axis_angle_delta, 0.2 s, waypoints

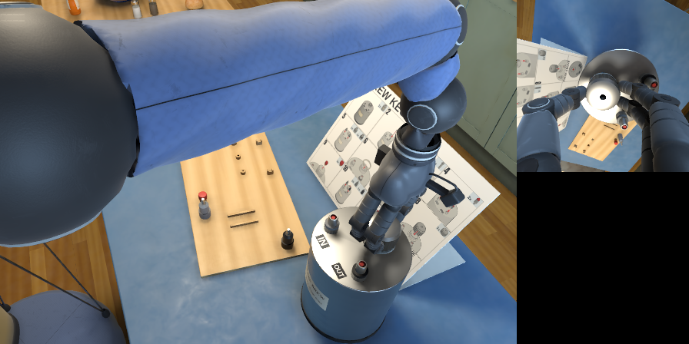R 945 -287 258, 0 1 -100, -87 -49 0, 50, tips 0 -38 177, 15 35 178, -15 34 178. Base. Camera 651 -658 845, 13 67 -73, 98 -19 0

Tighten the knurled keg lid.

position: 0.0 -0.1 0.1; rotation: -0.01 0.01 -1.00 25.2; gripper: 3.5; thumb: 0.0 1.1 -0.3; index: 0.0 -0.6 -0.2; middle: 0.0 -0.6 -0.1
base: 0.0 0.0 0.0
